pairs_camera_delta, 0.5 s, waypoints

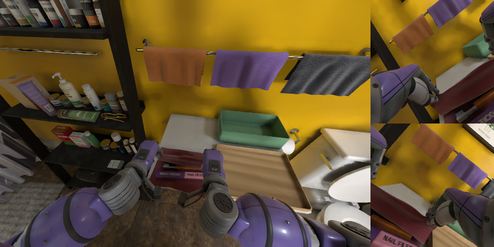R 84 144 483, 8 27 96, 14 -96 26, 0, tips 15 38 126, 25 52 126, 8 52 127, -11 43 56. L -111 120 508, 8 27 96, -13 96 -26, 0, tips 15 -36 125, 26 -50 126, 6 -51 125, -10 -43 56. Base. Head 9 45. Camera 534, 0 -71 -70

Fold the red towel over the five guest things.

R: position x=+16 y=-76 z=+42 rotation rx=-10.1 ry=-1.3 rz=+1.4 thumb thumb_x=+2 thumb_y=+25 thumb_z=-9 index index_x=-3 index_y=-12 index_z=-5 middle middle_x=-3 middle_y=-13 middle_z=-7 ring ring_x=+0 ring_y=+0 ring_z=+0 | L: position x=+16 y=-76 z=+43 rotation rx=-10.1 ry=-1.3 rz=+1.2 thumb thumb_x=+2 thumb_y=-21 thumb_z=-8 index index_x=-4 index_y=+10 index_z=-4 middle middle_x=-1 middle_y=+8 middle_z=-4 ring ring_x=+0 ring_y=+0 ring_z=+0 | base forward=+0 left=+0 turn_left=+0.0 | head pan=+0.1 tilt=+0.0
